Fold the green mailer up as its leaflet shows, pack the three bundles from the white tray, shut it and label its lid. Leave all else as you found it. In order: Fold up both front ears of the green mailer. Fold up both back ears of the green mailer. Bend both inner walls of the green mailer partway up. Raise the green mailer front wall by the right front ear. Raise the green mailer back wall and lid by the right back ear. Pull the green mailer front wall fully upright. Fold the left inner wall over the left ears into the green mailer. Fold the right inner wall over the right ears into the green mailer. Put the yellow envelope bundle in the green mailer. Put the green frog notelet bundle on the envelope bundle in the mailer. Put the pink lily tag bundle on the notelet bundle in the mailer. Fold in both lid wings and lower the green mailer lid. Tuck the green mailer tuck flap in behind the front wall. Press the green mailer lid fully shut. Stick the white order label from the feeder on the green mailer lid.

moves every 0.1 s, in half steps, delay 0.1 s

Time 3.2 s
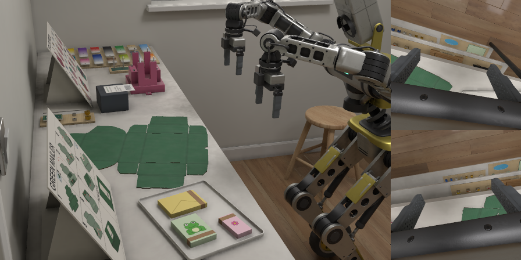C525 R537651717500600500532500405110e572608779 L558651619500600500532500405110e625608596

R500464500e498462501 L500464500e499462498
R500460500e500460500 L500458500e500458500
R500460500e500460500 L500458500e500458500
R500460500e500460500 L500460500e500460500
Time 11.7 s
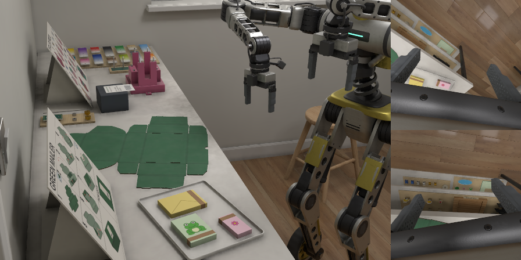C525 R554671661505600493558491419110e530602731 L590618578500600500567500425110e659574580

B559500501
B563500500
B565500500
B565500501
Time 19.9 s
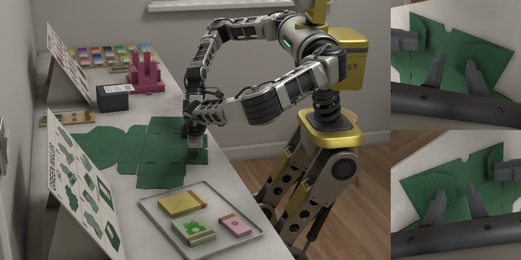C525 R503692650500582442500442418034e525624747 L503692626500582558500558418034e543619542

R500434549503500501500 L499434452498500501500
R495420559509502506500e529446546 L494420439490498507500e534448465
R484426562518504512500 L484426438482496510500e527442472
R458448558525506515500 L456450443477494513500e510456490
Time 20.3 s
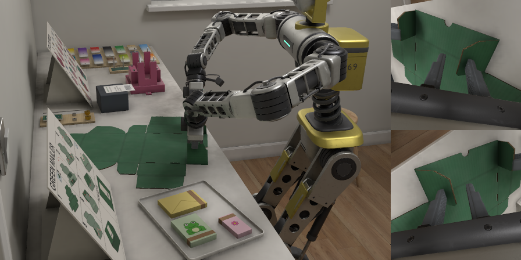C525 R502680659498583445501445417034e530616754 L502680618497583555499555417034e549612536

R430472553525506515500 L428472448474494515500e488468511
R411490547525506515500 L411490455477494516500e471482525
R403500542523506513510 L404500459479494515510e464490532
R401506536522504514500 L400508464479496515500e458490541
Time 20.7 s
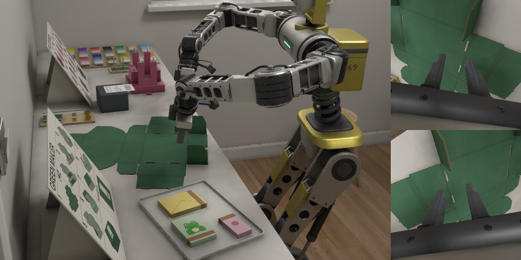C525 R488673671486591461502461408034e530609755 L488672606486591539498540408034e547605537

R401512532522504514500 L399512470476496514500e452496550
R398514524523506516500 L398514478477494516500e451502556
R399518519523506516500 L398518483479494515500
R399522516522506514500 L399522484479494515500
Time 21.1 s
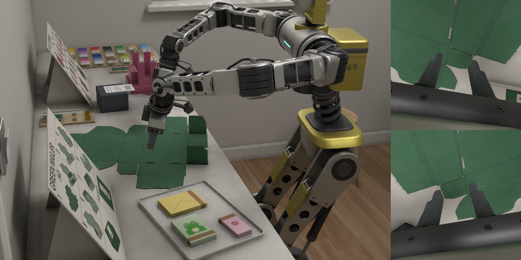C525 R463675679473594480501479402044e521608743 L463675599474594521498521402044e535604551

R405518517521504512500 L406520487479494515500
R442510511514502510500 L441512492487498509500
R482504502
L500500500499500503500
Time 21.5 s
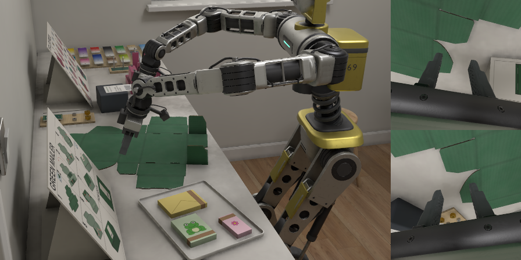C525 R448678681466594492500492400044e517610735 L447678596466594509500509400044e529608560

L500502500
hold
R500502500
hold
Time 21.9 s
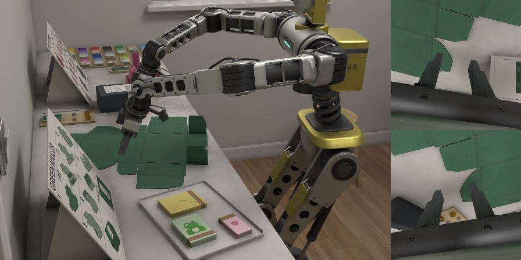C525 R448678681466594492500492400044e517610735 L447678596465593509500509400044e529608560

R499502498
hold
hold
hold
R500524500e499502496 L500524500
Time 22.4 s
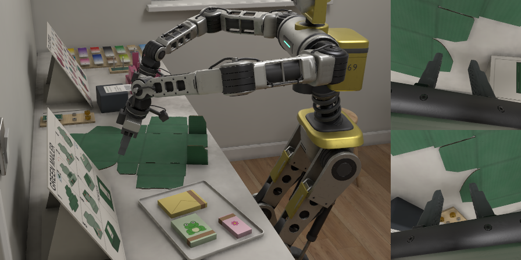C525 R448678681466594492500492400044e516610735 L447678596465593509500509400044e529608560

R501548497 L500548500
R499558496 L497560499499500498500
R498556497 L498558501
R498556497 L499556503
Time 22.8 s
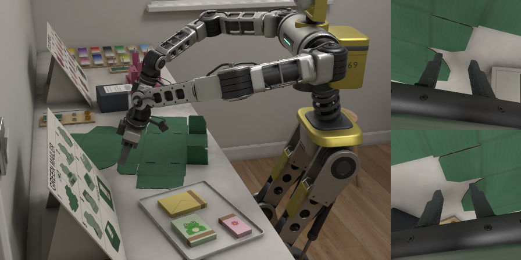C525 R447689680466594492500491400044e516615732 L447690596466594508500509400044e528614563

R499556496 L501554504
R502534492 L500536507
R500510490 L500512510
R499504488497500499500 L499504513
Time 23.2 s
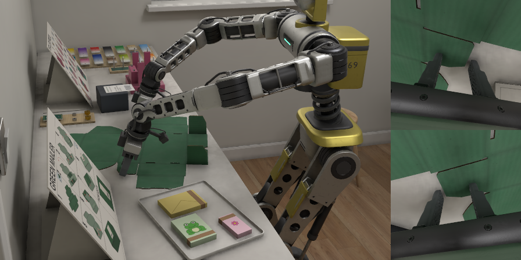C525 R447697679466594492500492400044e515619729 L447697597466594508500508400044e527618565

R499504484 L499504516
R500502486 L499502513
R500498486 L500498510
R501490484 L501488512
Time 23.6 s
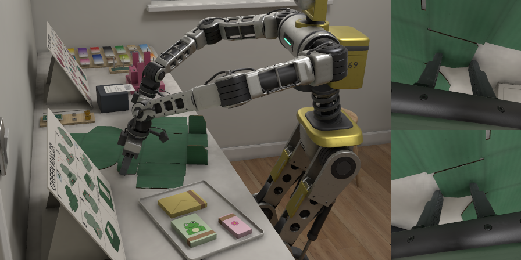C525 R447697679466594493499492400045e515619728 L447697598466594507500508400045e527618567

R501478480 L501478516503500501500
R501466477 L501468523
R501462473e495478496 L500464529
R501462466496498501507e494474492 L501464536504502499507e491472508
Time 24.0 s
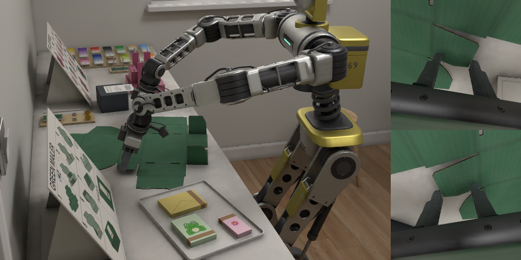C525 R447691677466594494499493400047e514616728 L447691599466594506501506400047e527615566

R501464458 L502466542e492476510
R502468453 L501468548e495484511
R502478450492498498500 L502478549509502499500e495492511
R501488448479498498500 L502490552520502498500e499504503
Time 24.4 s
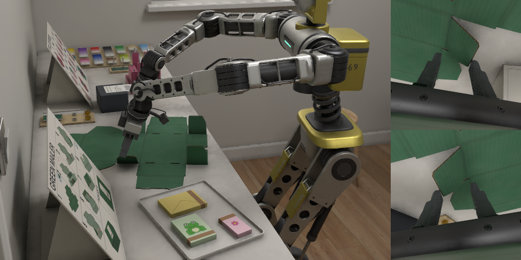C525 R447682671465594493499493400046e513612725 L447682606465594506501507400046e525609568

R503500447466498499500 L501502555535502498500e506520488
R501514446458498499500 L502514557542502498500e505530487
R500528444459498497500 L501528558541502496500e509544489
R502544450459498494500 L502542552540502494500
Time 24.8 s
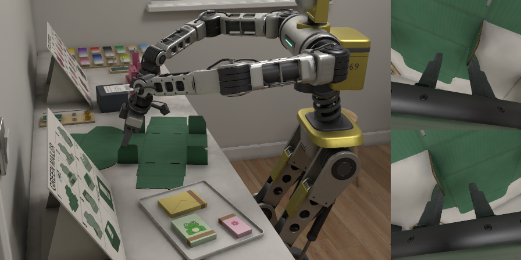C525 R447678659464588469501467406041e514615727 L447678617464588531500533405041e526612566

R502554464462500494493 L502554538538500496493
R495542472464500498500 L496544529536500499500
R500526478471500500500 L502524520530500501500
R502528482484500501500 L501528516517500500500
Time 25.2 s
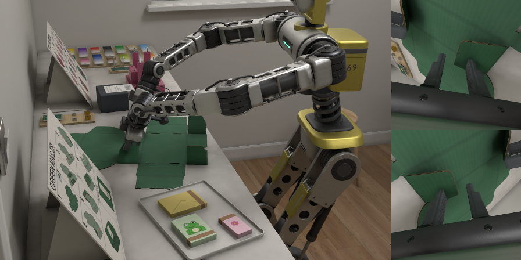C525 R447688653466578448500445417034e516626729 L447688624466578552500555417034e529626565

R501530484 L500530514
R500516490497500499500 L501516512
R503498501 L504500502
R515470521 L514470478
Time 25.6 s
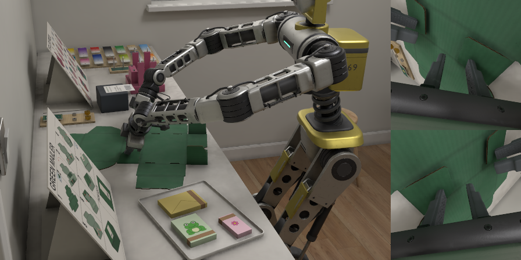C525 R447691651466577446500442418034e517629728 L447691626466577554500557418034e529628567

R529440546502500499500e515454560 L526438453499500498500e520452433
R537424557513498494500 L537424441488502494500
R542432561521494485500 L543432439478506486500
R548452566526494482500 L548452433473506482500
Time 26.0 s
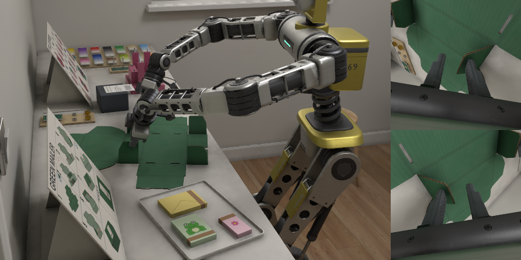C525 R454678660469581450499447415034e519621738 L454678616469581549501552415034e532619556

R556470571528494481500 L557470427472506480500
R565492577528492481500 L563492423470508482500
R567510580528492481510 L564510420471508483510
R559526586528494481500e511492519 L558526414473506482500e522480472
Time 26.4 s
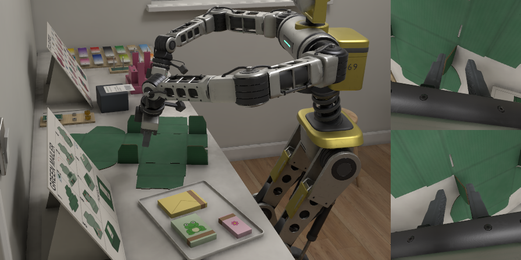C525 R467674677483593466498466406034e523612746 L467674600483593532502533406038e537609548

R551534589529494482500e521488527 L550534410472506480500e516486481
R545540590529492482500 L543538410472506480500e513498487
R538540583525494483500 L537538416474506484500e509498492
R523526552516496489500 L521528446483504490500e504502495
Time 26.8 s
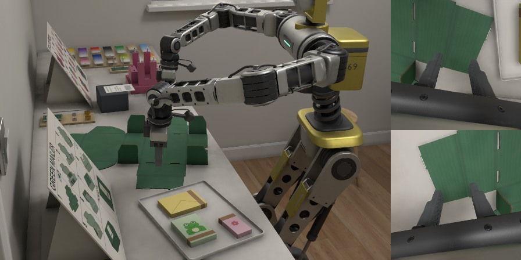C525 R478682698498599488499488401044e529610754 L478682578499599511501511401044e541607542

R508508519 Le500502500
hold
hold
R499532503 L499532498501500502500
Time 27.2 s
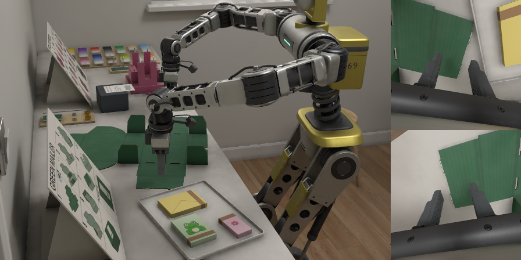C525 R479683700500600491500491400044e529610754 L479683576500600508500508400044e541607542

R499562506499502498500 L499560496
R499570503 L500570500
R501560497 L499558506
R500536493 L500534510
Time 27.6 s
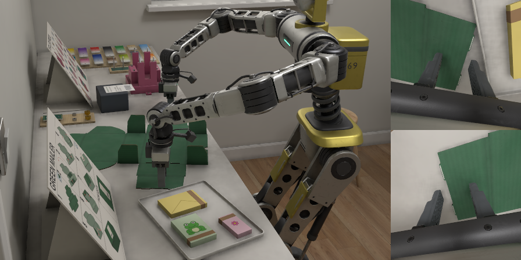C525 R479695701501600491499491400044e528615752 L479695576500600509500509400044e540613543

R499510491 L499512513
R498506487 L500504517
R499506484 L500504522
R500504483 L500502517
